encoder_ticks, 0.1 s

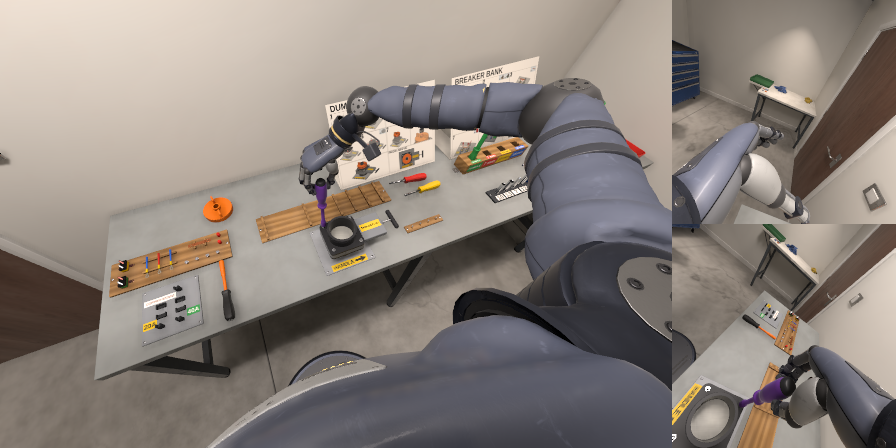R joints 83 48 -98 92 114 -50 -54, 529 -153 1119, 2 1 -100, 10 100 1, 20, tips 14 27 124, 24 65 125, 5 59 125, -10 43 56, -22 42 51. L joints -1 139 22 138 -97 102 14, 398 403 1463, 74 40 -54, 48 -88 0, 96, tips 15 12 123, 21 -106 124, 4 -106 125, -13 -107 122, -28 -104 102. Torso joints 918. Base. Head -22 57. Camera 114 -27 1615, 50 -20 -84, -38 -92 0
2991,2596,932,3095,3350,1481,1436,20,14,27,124,24,65,125,5,59,125,-10,43,56,-22,42,51,2031,3631,2298,3622,946,3212,2209,96,15,12,123,21,-106,124,4,-106,125,-13,-107,122,-28,-104,102,918,0,0,2048,1794,2700

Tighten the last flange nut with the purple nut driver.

2962,2560,973,3026,3406,1378,1262,5,16,48,118,21,48,120,5,54,123,-10,42,56,-21,41,51,2034,3631,2299,3623,948,3213,2208,96,15,12,123,21,-106,124,4,-106,125,-13,-107,122,-28,-104,102,917,0,0,2048,1795,2699
